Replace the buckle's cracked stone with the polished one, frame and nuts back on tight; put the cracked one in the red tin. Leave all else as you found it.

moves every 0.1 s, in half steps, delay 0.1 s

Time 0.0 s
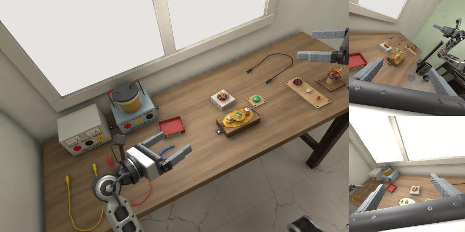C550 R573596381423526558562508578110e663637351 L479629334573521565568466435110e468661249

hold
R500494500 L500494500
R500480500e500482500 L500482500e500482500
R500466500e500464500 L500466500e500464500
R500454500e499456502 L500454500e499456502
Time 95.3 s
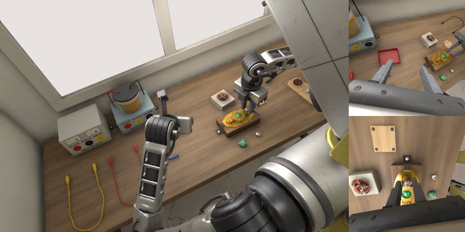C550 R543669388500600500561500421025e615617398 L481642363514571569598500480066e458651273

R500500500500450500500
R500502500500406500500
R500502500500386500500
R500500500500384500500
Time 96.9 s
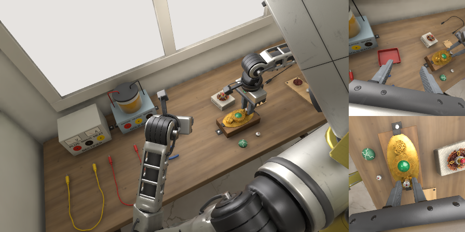C550 R543670388500600500436500577025e614608400 L481642363514571569598500480066e458651273

R500500500500384500500
R500500500500382500500
R500500500500382500500
R500500500500382500500
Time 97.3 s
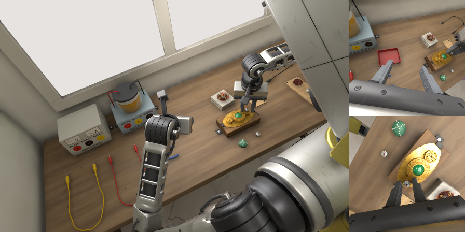C550 R543670388500600500400500498025e614607400 L481642363514571569598500480066e458651273

R500500500500382500500
R500500500500392500475
R500500500501434498500
R500500500501476498500e499490502
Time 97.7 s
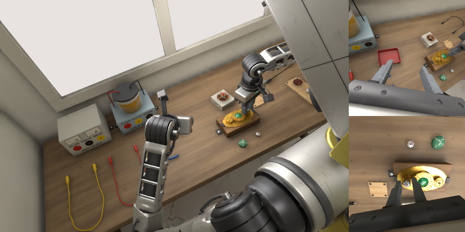C550 R543670388500600500433500426015e614606400 L481642363514571569598500480066e458651273

hold
R500500500500508500500
R500500500500550500500
R500500500500594500500
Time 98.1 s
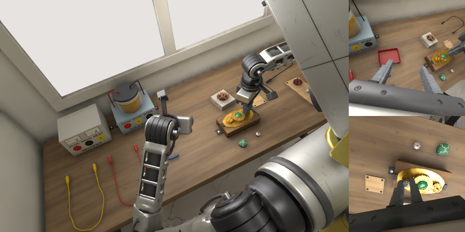C550 R543670388500600500431500428015e614606400 L481642363514571569598500480066e458651273

R500500500500614500500
R500500500500618500500
R500500500500618500500
R500500500500618500500
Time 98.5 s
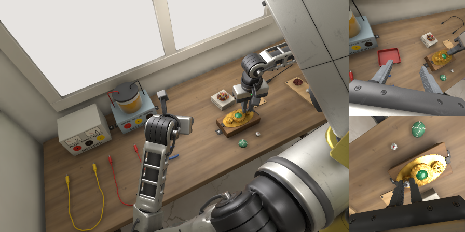C550 R543670388500600500400500505015e614608400 L481642363514571569598500480066e458651273

R500498500500618500500e503504500
R500498500500616500500
R500498500500616500500
R500498500500618500500
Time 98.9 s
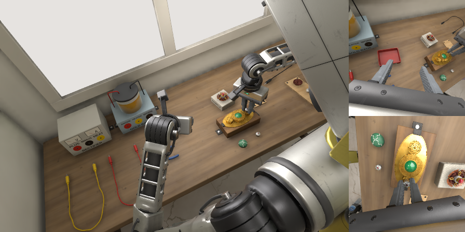C550 R543670388500600500441500581015e614610399 L481642363514571569598500480066e458651273

R500498500500618500500e503504500
R500498500500618500500
R500498500500618500500
R500498500500618500500
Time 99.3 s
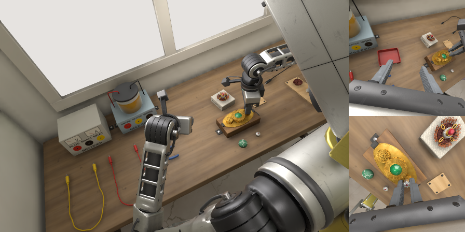C550 R543670388500600500516500599015e614611399 L481642363514571569598500480066e458651274

R500498500500618500500
R500498500500616500500
R500498500500616500500e501506498
R500498500500618500500
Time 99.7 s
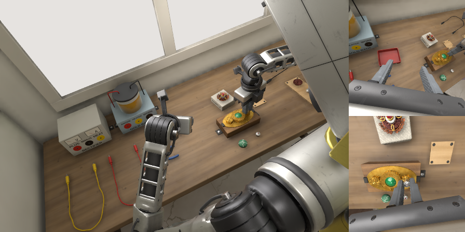C550 R543670388500600500592500540015e614614399 L481642363514571569598500480066e458651274

R500498500500618500500
R500498500500610500500
R500498500500568500500
R500500500500524500500
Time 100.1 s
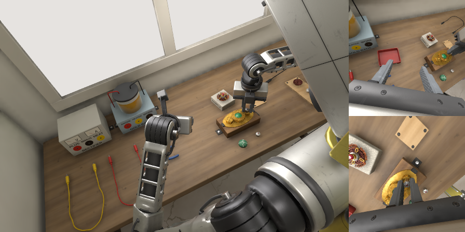C550 R543670388500600500594500465016e615616398 L481642363514571569598500480066e458651273

hold
hold
R500500500500500500516
hold
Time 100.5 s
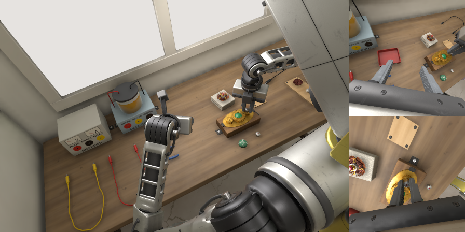C550 R543670388500600500590500456016e615616398 L481642363514571569598500480066e458651273

hold
hold
R500496500500496500500
R500476500500470500500
R501456496500440500500
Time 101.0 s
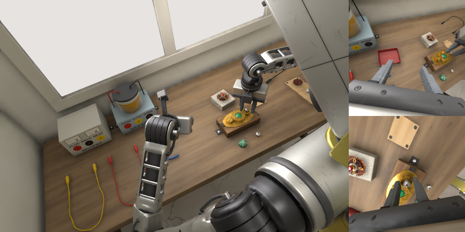C550 R543669388500600500592500460031e615615398 L481642363514571569598500480066e458651273

R507460480500420500500
R513476464500406500500e507478504
R517490451500396500500
R520498441500390500500
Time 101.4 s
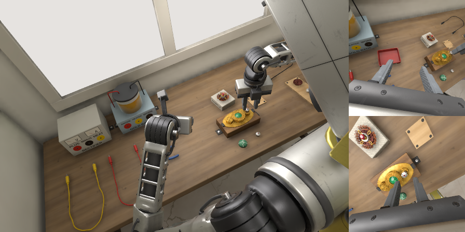C550 R545662382500600500597500523031e615610399 L481642363514571569598500480066e458651273

R520504441500388500500
R518508446500388500500
R514524459500388500500
R510536474500392500500
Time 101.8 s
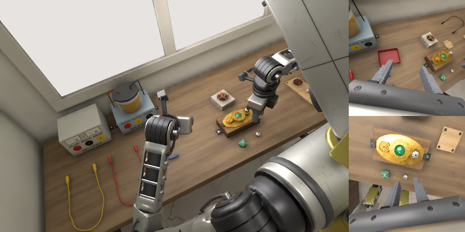C550 R549663370500600500546500589031e615611399 L481642363514571569598500480066e458651273

R503538487500412500500e496504499
R501532496500436500500e500502500
R500518500500466500500
hold
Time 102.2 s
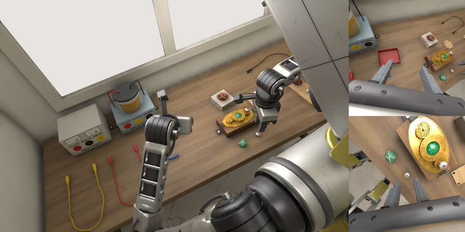C550 R550671368500600500488500599031e615613399 L481642363514571569598500480066e458651273

hold
hold
R500520500
R502540501
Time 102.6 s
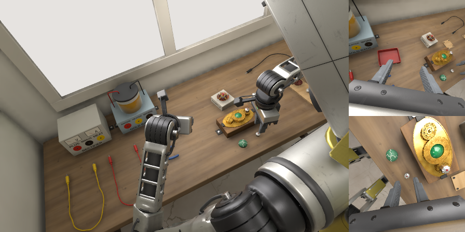C550 R550672368500600500487500599031e615614399 L481642363514571569598500480066e458651273

R502544501
R500538500
R500532500
R500526500
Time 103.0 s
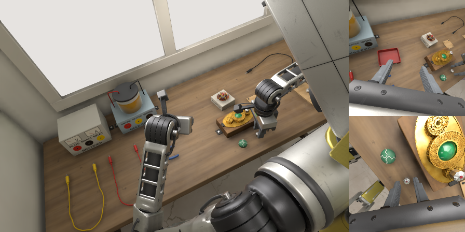C550 R550681368500600500487500599031e615618398 L481642363514571569598500480066e458651273

R500516500
hold
hold
hold
R500500500500500500469
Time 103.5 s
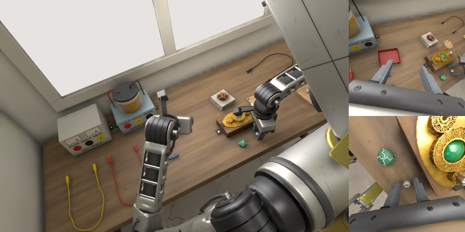C550 R550683368500600500487500599031e615619397 L481642363514571569598500480066e458651273

hold
hold
hold
R500488500500490500500
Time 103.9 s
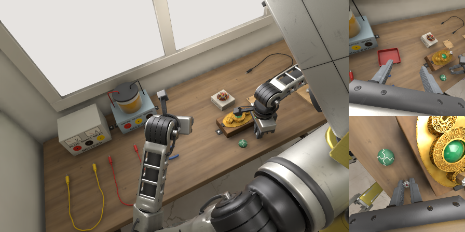C550 R550683368500600500487500599015e615619397 L481642363514571569598500480066e458651273

R500466500500472500500
R500450500500446500500
R500442500500416500500
R497442500500398500500
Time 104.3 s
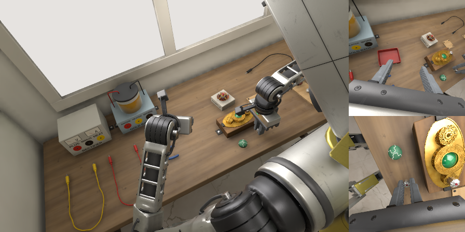C550 R550673368499600500449500586015e615612399 L481642363514571569598500480066e458651273

R495446503501394498500
R488456505501394498500
R478466510498394499500
R467476516498392499500e473476503
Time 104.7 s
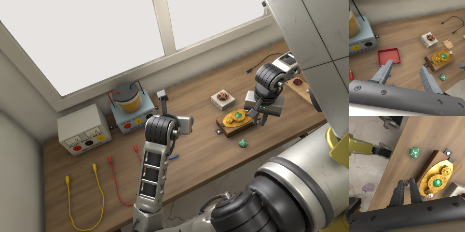C550 R547663369500600500402500522015e612605400 L481642363514571569598500480066e458651273

R457486521500392500500e466480502
R452494524500394500500e462488501
R448498526500394500500e460492500
R446500525502392501500
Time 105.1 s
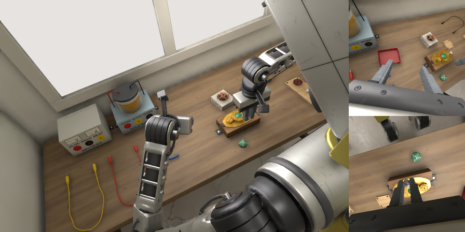C550 R537661374501600500417500444015e604602400 L481642363514572568598500480066e458651274

R446500525502392501500
R452504524500402500500
R462510519500420500500
R475518513502446501500
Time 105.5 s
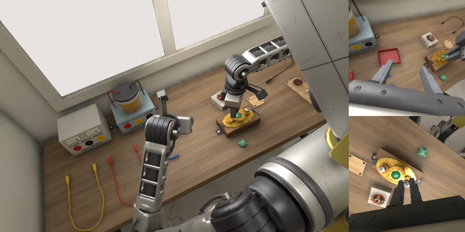C550 R527662379500600500475500403015e596602399 L481642363514571569598500480066e458651274

R489526506502476501500
R497524500
R500512500
hold
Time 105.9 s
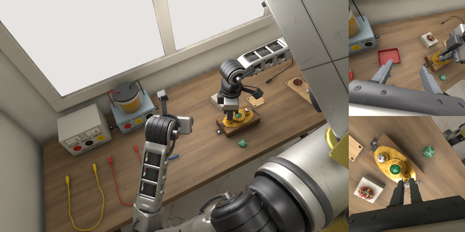C550 R525667380500600500486500401015e594604399 L481642363514571569598500480066e458651274

hold
hold
R500506500
R500512500
R500514500
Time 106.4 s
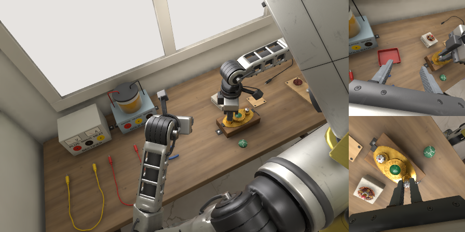C550 R525668380500600500485500401015e594605399 L481642363514571569598500480066e458651274

R500512500
R500508500
hold
hold
R500504500500550500500
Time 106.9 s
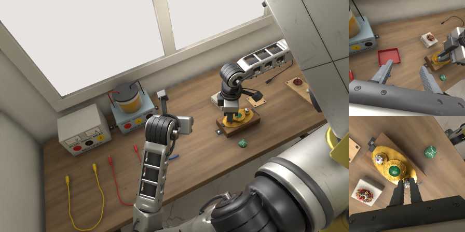C550 R525669380500600500485500401015e594606399 L481642363514571569598500480066e458651274

R500504500500600500500
R500504500500616500500
R500504500499618502500
R500504500499618502500
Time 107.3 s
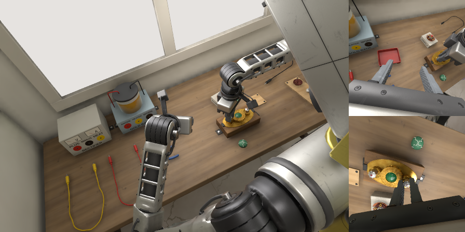C550 R525669380500600500425500434015e595608399 L481642363514571569598500480066e458651274

R500502500500618500500
R500502500500620500500
R500502500500620500500
R500502500500618500500
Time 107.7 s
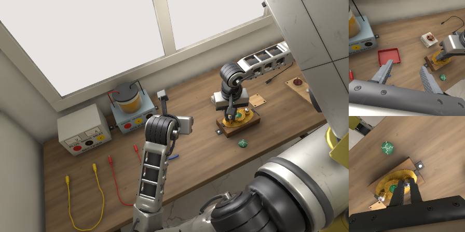C550 R525669380500600500402500517015e595610398 L481642363514571569598500480066e458651274

R500502500500618500500e503504500
R500502500500618500500
R500502500500618500500
R500502500500618500500
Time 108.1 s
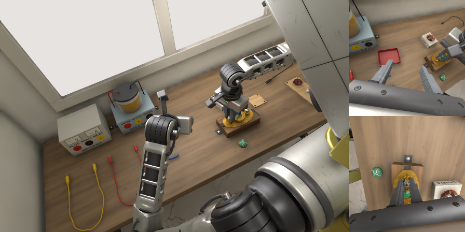C550 R525670380500600500452500588015e595611398 L481642363514571569598500480066e458651273

R500502500500618500500
R500502500500618500500
R500502500500618500500
R500502500500618500500
